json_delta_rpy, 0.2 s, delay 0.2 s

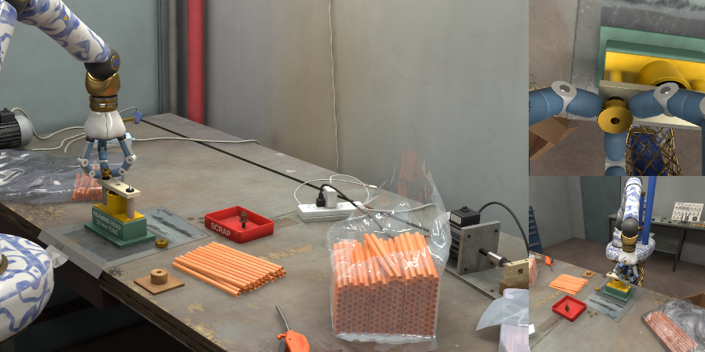R 483 251 122, 0 -1 -100, -38 -93 1, 24, tips 0 -21 132, 16 10 132, -19 9 133. Base. Camera -387 -1312 718, 61 72 -32, 77 -64 2

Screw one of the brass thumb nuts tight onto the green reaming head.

{"arm": {"position": {"x": 0.0, "y": 0.2, "z": 0.4}, "rotation": {"roll": 0.3, "pitch": 0.2, "yaw": 24.5}, "grip": 0.21, "index": {"index_x": 1.5, "index_y": 0.6, "index_z": 0.0}}}
